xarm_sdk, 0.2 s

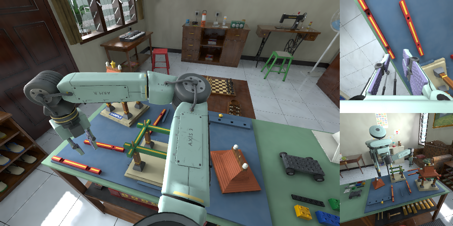R 562 282 134, 0 0 -100, 70 -71 0, 32. Base. Camera 240 -5 567, 75 -4 -66, -6 -100 0
arm.set_servo_cartesian([562.4, 281.6, 133.8, -179.9, -0.2, 44.7])
arm.set_gripper_position(228)
base.move(0.0, 0.0, 0.0)

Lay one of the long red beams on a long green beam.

arm.set_servo_cartesian([561.0, 309.7, 112.8, -179.9, -0.2, 53.7])
base.move(0.0, 0.2, 0.0)
